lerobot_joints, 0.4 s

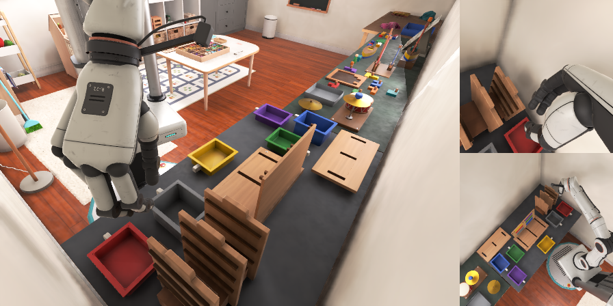R joints 10 9 87 -36 70 24, 654 -129 320, -5 14 -99, 69 -71 -14, 24, tips 22 45 175, 33 91 177, 9 91 176, -14 57 92, -30 56 83. Torso joints 416. Base. Camera 937 -184 632, -59 47 -66, 58 81 6
{"j1.pos": 9.6, "j2.pos": 9.1, "j3.pos": 86.9, "j4.pos": -36.2, "j5.pos": 69.8, "j6.pos": 23.8, "grip.pos": 18, "thumb_x.pos": 22.2, "thumb_y.pos": 45.4, "thumb_z.pos": 174.6, "index_x.pos": 32.9, "index_y.pos": 91.2, "index_z.pos": 176.7, "middle_x.pos": 8.6, "middle_y.pos": 91.2, "middle_z.pos": 176.1, "ring_x.pos": -14.3, "ring_y.pos": 57.0, "ring_z.pos": 91.7, "little_x.pos": -30.1, "little_y.pos": 55.5, "little_z.pos": 83.1, "t1.pos": 415.6, "forward.pos": 0.0, "left.pos": 0.0, "turn_left.pos": 0.0}

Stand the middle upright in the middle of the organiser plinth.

{"j1.pos": 3.5, "j2.pos": 23.1, "j3.pos": 71.6, "j4.pos": -53.5, "j5.pos": 81.4, "j6.pos": 44.0, "grip.pos": 28, "thumb_x.pos": 21.2, "thumb_y.pos": 36.4, "thumb_z.pos": 176.6, "index_x.pos": 33.9, "index_y.pos": 96.2, "index_z.pos": 177.7, "middle_x.pos": 8.6, "middle_y.pos": 96.2, "middle_z.pos": 178.1, "ring_x.pos": -14.3, "ring_y.pos": 57.0, "ring_z.pos": 93.7, "little_x.pos": -30.1, "little_y.pos": 55.6, "little_z.pos": 85.1, "t1.pos": 415.5, "forward.pos": 0.0, "left.pos": 0.0, "turn_left.pos": 0.0}
